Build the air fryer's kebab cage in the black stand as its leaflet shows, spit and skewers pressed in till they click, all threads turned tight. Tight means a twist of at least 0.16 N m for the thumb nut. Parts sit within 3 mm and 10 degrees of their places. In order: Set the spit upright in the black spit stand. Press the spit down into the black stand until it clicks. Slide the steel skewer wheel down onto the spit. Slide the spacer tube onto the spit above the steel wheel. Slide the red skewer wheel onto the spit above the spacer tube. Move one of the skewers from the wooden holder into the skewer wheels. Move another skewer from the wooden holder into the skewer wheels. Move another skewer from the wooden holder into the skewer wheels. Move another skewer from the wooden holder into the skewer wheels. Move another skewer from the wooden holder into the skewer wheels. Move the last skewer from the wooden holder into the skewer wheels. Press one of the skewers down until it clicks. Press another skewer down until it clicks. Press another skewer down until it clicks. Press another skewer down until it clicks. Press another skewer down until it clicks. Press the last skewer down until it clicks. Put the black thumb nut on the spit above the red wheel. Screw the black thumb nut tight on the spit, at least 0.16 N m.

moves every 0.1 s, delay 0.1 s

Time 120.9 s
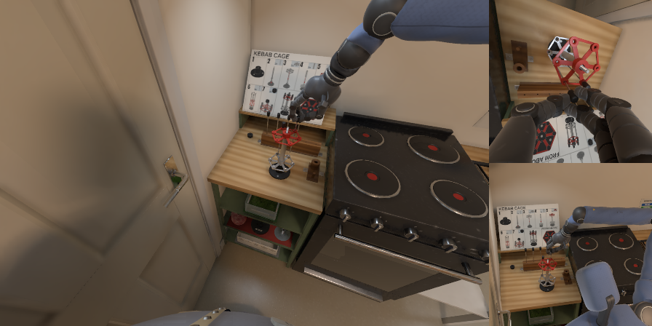C547 R552598404473590533408465519000t500489675i515516678m485499673e660508309

R499515499
R499513499
R499508499
hold
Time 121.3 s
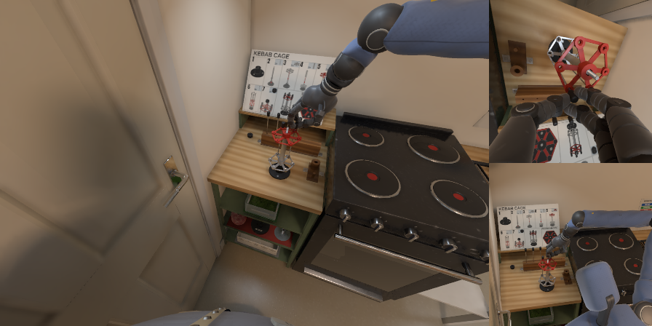C547 R552605404473590533408465519000t500489675i515516678m485499673e660513310

hold
hold
hold
R499499499t500513494i500483493m500494497
Rt500499500i500499500m500499500e500499499
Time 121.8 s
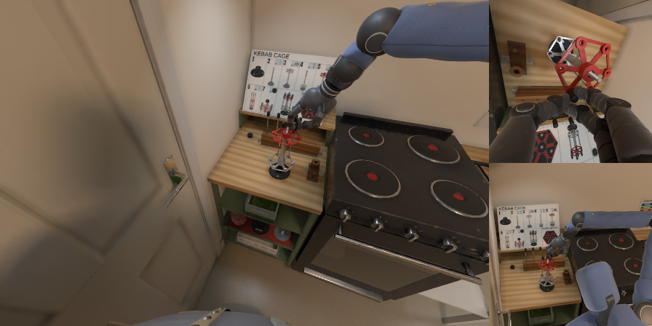C547 R552606404473590533408465519000t500489675i515516678m485499673e660513310

Rt500499500i500501500m500501500
Rt500498500i500502500m500503500
Rt500497500i500503500m500504500
Rt500494500i500506499m500513502
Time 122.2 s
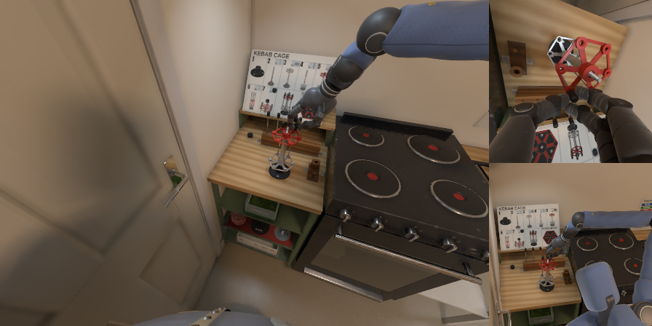C547 R552606404473590533408465519000t500487676i515519679m485501673e660512310

Rt500493500i500506499m500515503
Ri500503499m500514503
Rt500497501i500498500m500509503
Rt500498501m500506502
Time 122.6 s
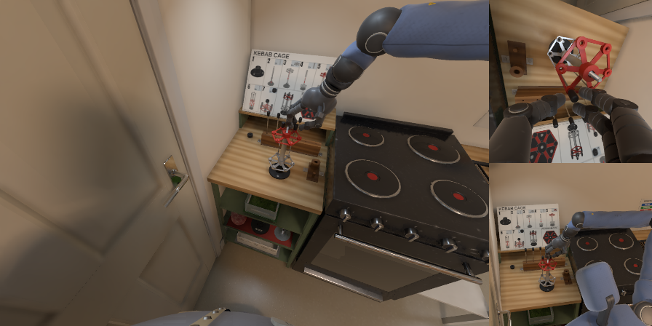C547 R552606404473590533408465519018t500480676i515524678m485516676e660512310

R498492499
R498481499
R502475506
R507478517500498499500
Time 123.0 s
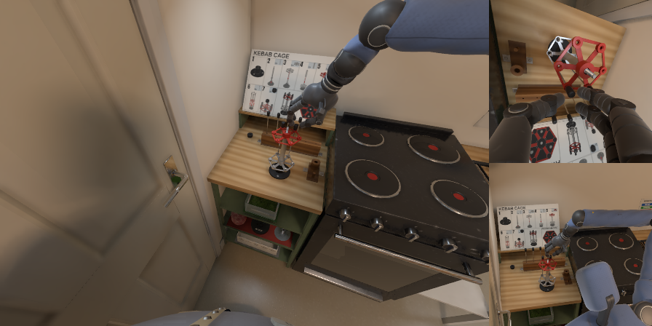C547 R552601404473590533408465519020t500478677i515521678m485520678e660511310

R511485529500497499500e494495505
R515493539500496499500e492498509
R518498543501496499500e491503512
R518501543501496499500e489504514
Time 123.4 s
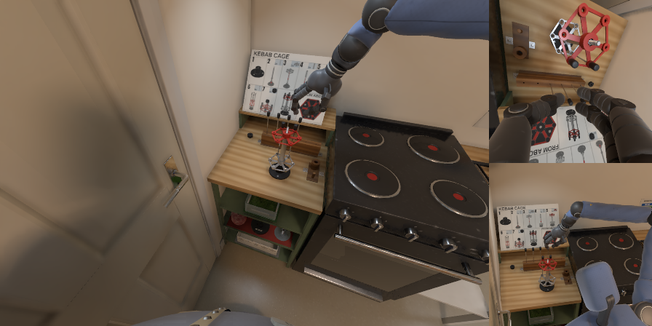C547 R558596418472591532407466515020t500478677i515521678m485520678e657508312

R516506539501496499500
R513516533501496499500
R509524523501497499500
R504525511501498499500
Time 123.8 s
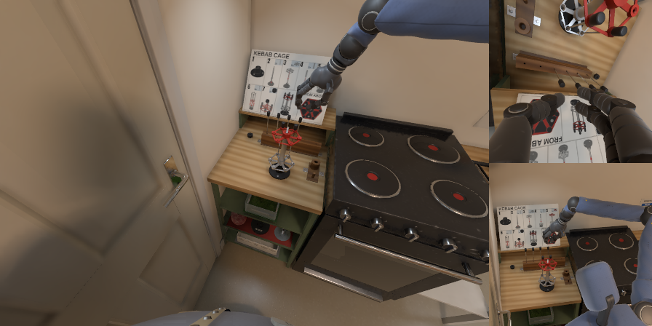C547 R565601434471591530406467509020t500478677i515521678m485520678e652510318

R500518502
hold
hold
hold
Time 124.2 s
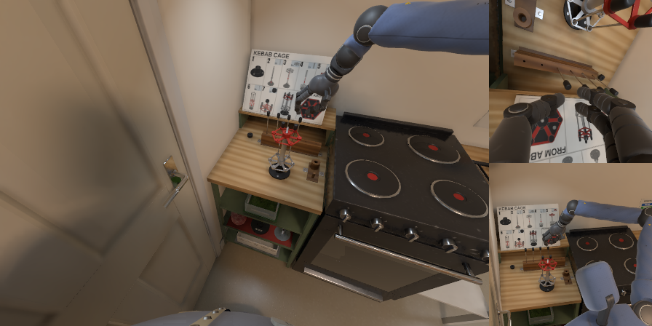C547 R566608436471591530406468507020t500478677i515521678m485520678e651515320

hold
R498509500501500499500
R498519500t500504500i500496500m500496500e500510504
R498522499t500505500i500495500e500510504
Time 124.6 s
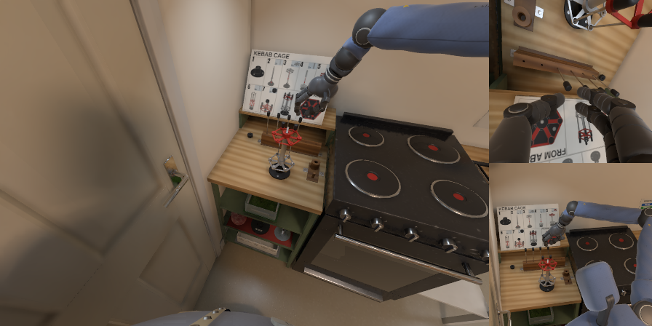C547 R565611436472591531405468507020t500478677i515521678m485520678e652516321

R499518499t500505500i500495500m500495500
R499510499t500505500i500495500m500495500
Rt500505500i500495500m500495500
Rt500501500i500499500m500495500
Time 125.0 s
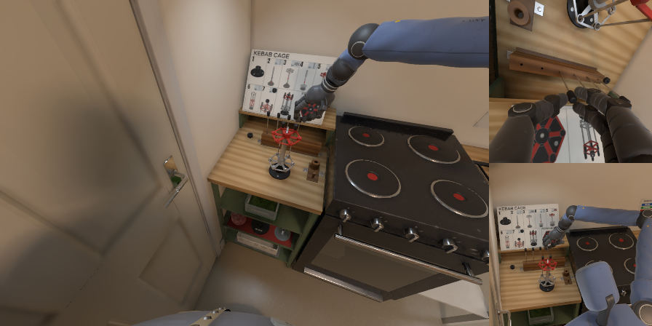C547 R565617436472591531405468507008t500484677i515515678m485514678e651519322

Rt500499500m500495500
Ri500500499m500495500
Rt500507497i500494498m500497498
R499496499t500518492i500486495m500491495
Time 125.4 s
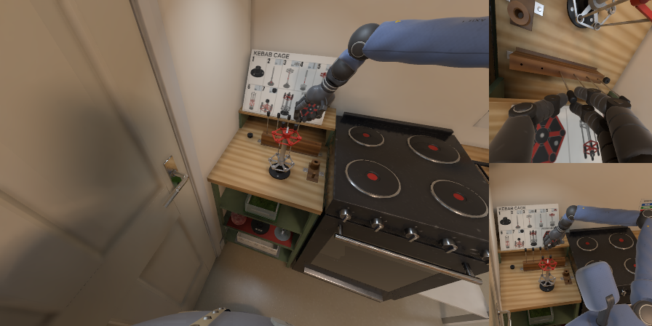C547 R565617436472591531405468507006t500484677i515515678m485508678e652519322

R499485499t500518492i500486495m500491495
R498472499t500514494m500494497
R498462499t500515493i500483493m500494497
R498456498500501500500t500518491i500480491m500492496e496481496
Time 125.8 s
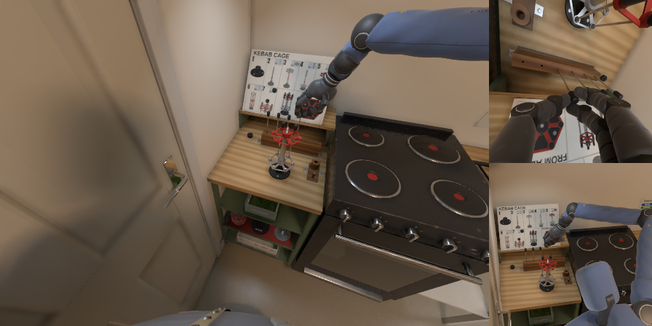C547 R565610436472591531405468507000t500489675i515515678m485503674e652517321

R499452499499504500500t500519490i500479491m500491496e494478496
R498448499499507500500t500520490i500478490e491474496
R498448500499509499500t500521489i500476490m500491496
R498446499499510499500t500522488i500476489m500491495
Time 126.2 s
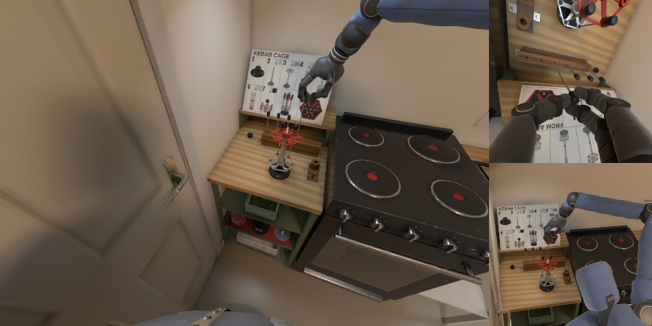C547 R565590436474591533406468514000t500490675i515515678m485501674e650506318

R497447498499511500500t500523487i500474488m500489494
R494447496499512500500t500525486i500472487m500488493e487475497
R487451490499514500500t500527485i500471486m500486493e484473497
R480456484499516500500e484474497
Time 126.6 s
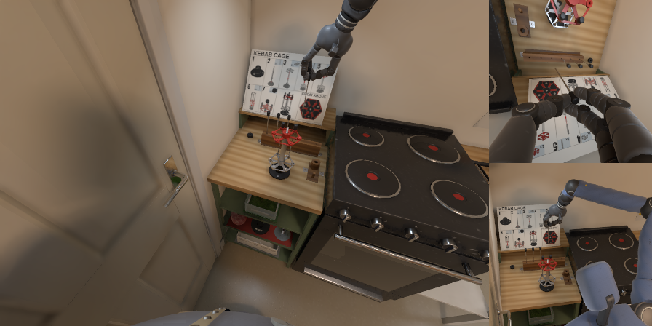C547 R564568435479591535410468530000t500490675i515515678m485500673e645496316

R474466478500517500500i500470486m500487493
R470475474500517500500e483474496
R468486472500518500500e480472495
R464492469500518500500e478474498
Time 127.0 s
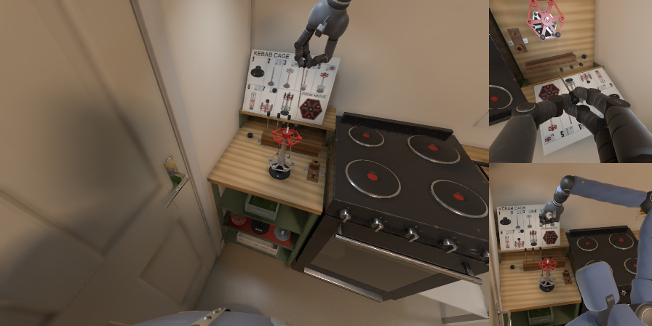C547 R554555425488591539421467552000t500491675i515515678m485499674e639484314

R462497468501518501500e475472497
R462498468501518501500e471470496
R463498467500518501500e465467494
R464498468500517501500e465471497
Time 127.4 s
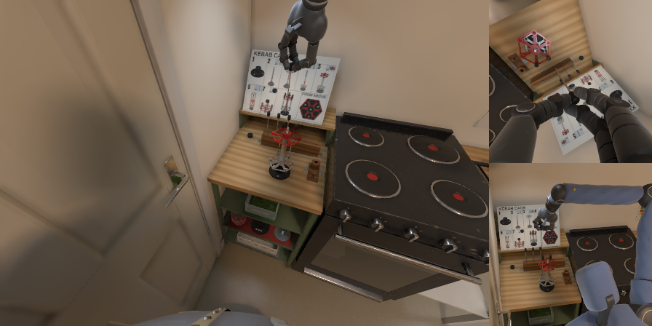C547 R539554412498590543438465571000t500491675i515515678m485499674e628470311

R469498474500514501500e471481501
R477499481500510501500e477485500
R488499489500506500500t500526485i500469484e486491499
R496498496500502500500e496498500
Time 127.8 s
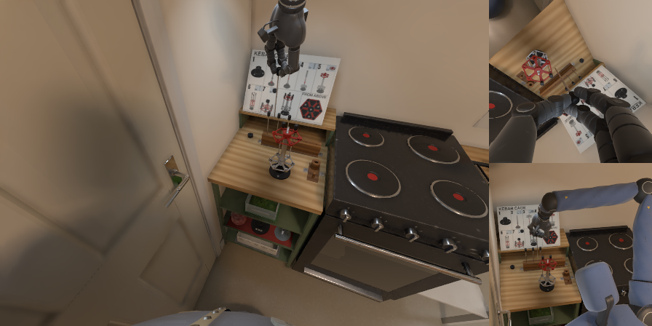C547 R528554402505590543453464581000t500490675i515515678m485499674e615460310

R499499499e501502501
hold
hold
hold
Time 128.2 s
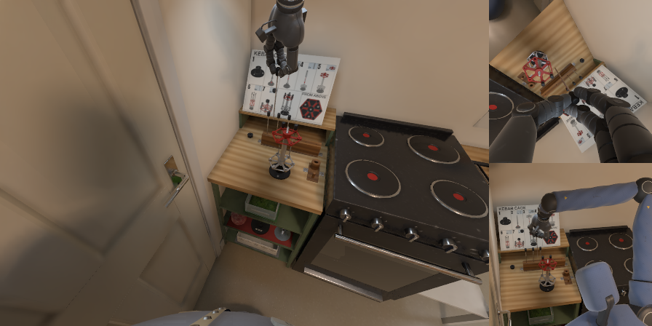C547 R528554402505590543453465581000t500490675i515515678m485499674e613458309

R497498499
R497498499
hold
hold
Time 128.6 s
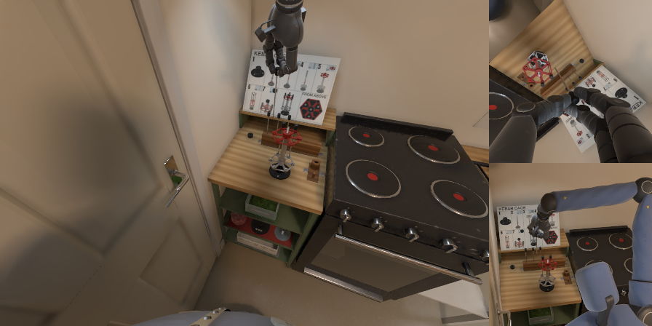C547 R527554402505590543453465581000t500490675i515515678m485499674e613458309

R505507491501500501500
R509515484501500502500
R508521486501500502500
R503521493
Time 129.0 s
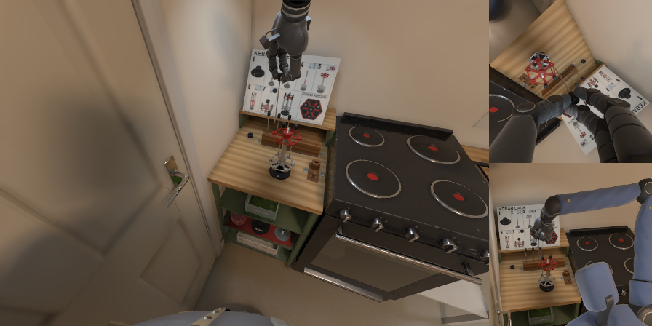C547 R530558398504590544454463581000t500490675i515515678m485499674e618460309

R499514497e505507505
R497504499e503502501
R498499498500500500500e503502500
R499498498e504503500
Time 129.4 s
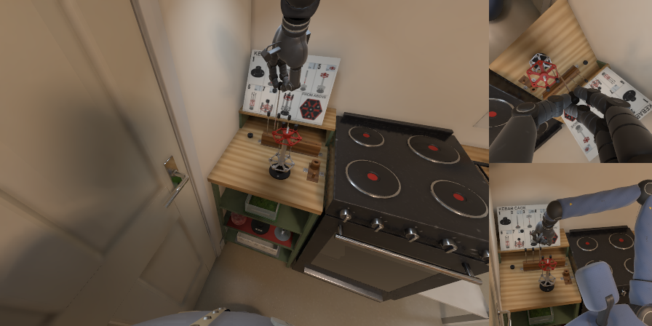C547 R530564397503590544454462581000t500490675i515515678m485499674e620463310

Re503502500
hold
R499499500t500525486
R499499500
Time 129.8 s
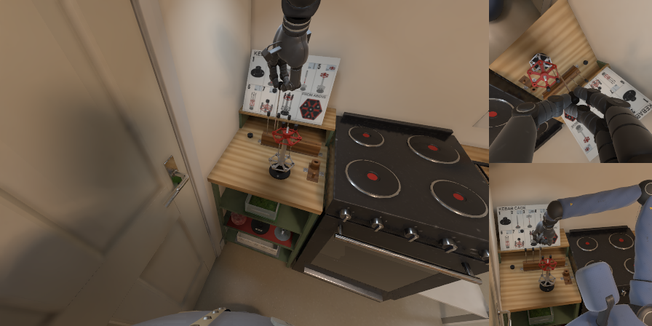C547 R530564397503590544454462581000t500490675i515515678m485499674e620463310

hold
hold
R499503499
R499507499
R499509499
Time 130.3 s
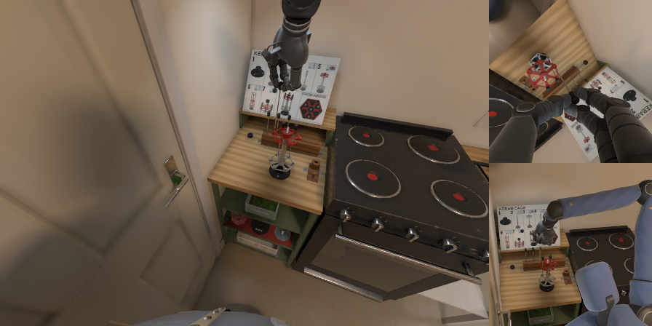C547 R531564398503590544454462581000t500490675i515515678m485499674e620463310

R498507498
R498504498i500468483
hold
hold
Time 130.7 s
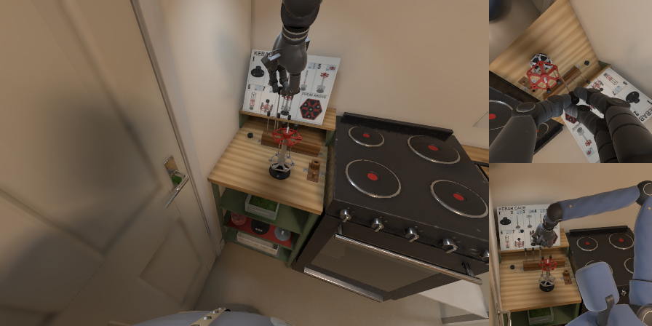C547 R531568397503590544454462581000t500490675i515515678m485499674e620465311

hold
hold
R499514499
R499530499e503515513
R499545499e503521518
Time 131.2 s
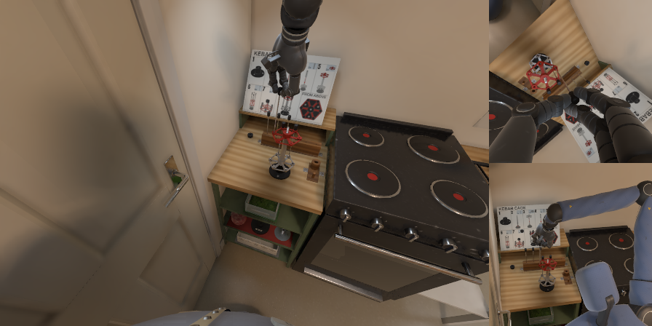C547 R531570397503590544454462581000t500490675i515515678m485499674e621466313

R498549499e502524521
R498545498e502522519
R498533499e502518515
R499516498
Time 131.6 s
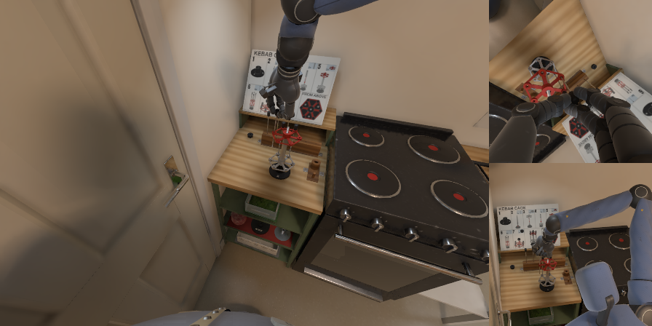C547 R530590397503590543454463581000t500490675i515515678m485499673e620474320

R499504498
hold
hold
R498508499
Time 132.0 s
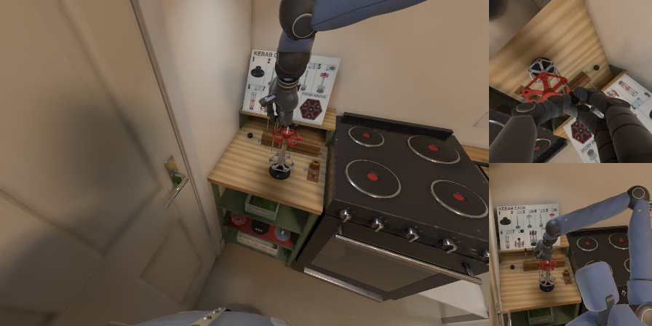C547 R531594397503590544455462581000t500490675i515515678m485499673e620477322

R497517498
R497519498t500524487
R498516499e501510507
R499515499e501510507
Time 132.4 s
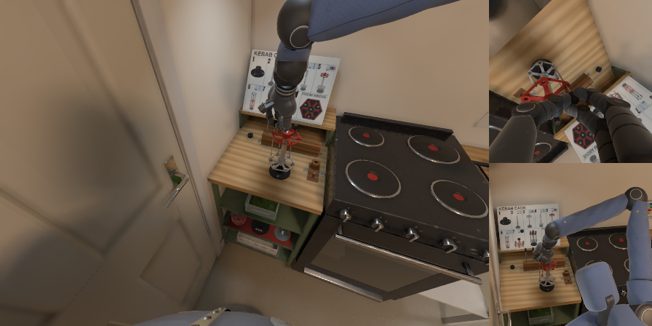C547 R530600397503590543455463581000t500490675i515515678m485499673e619480325

R499514499e502509506
R499509499
hold
hold
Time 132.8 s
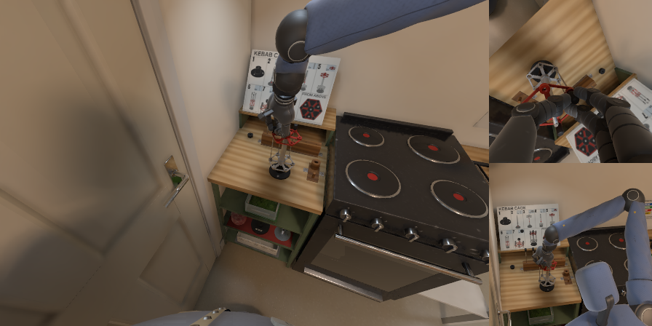C547 R530606397503590543455463581000t500490675i515515678m485499673e618483328

hold
hold
Rt500519491i500475488m500490495
Rt500506497i500491496m500497498
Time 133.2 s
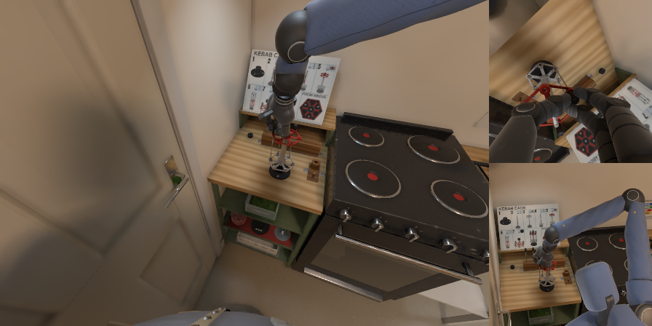C547 R530606397503590544455462581000t500490675i515515678m485499673e618483328

Rt500499500i500501500m500501500
Rt500498500i500502500m500502500
Rt500497500i500503500m500503500
Rt500496499i500503499m500504500
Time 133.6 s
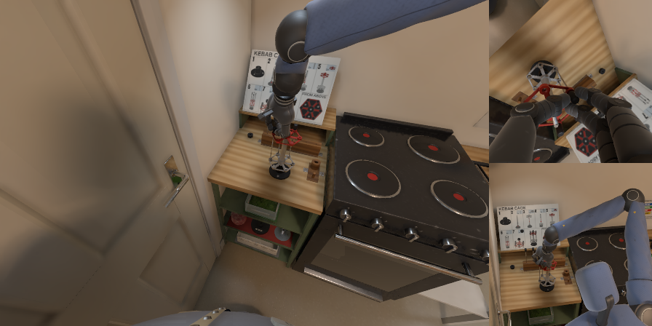C547 R530606397503590544455463581000t500488676i515517679m485501674e618483328

Rt500492500i500506499m500515502
Rt500493501i500506499m500519504
Rm500519505
Rt500497501i500499500m500510503
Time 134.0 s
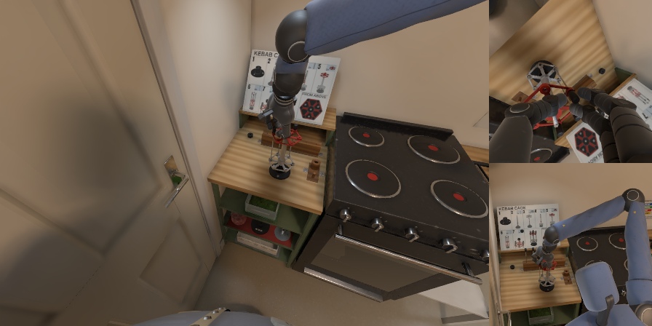C547 R530606397503590544455462581014t500481675i515523678m485512675e618483328

R499496499i500497500m500503501
R499485499m500499500
R499471500
R501460503500497500500e509484483
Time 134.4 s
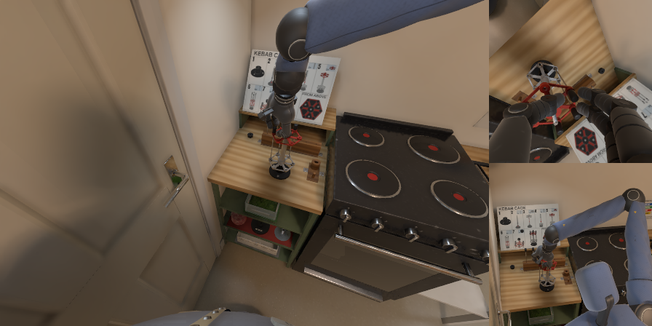C547 R530604397503590544455462581021t500478676i515522678m485522678e619482326

R504457508500494500500e513485480
R509470517500489499500
R513489525500484499500
R516500529500482499500
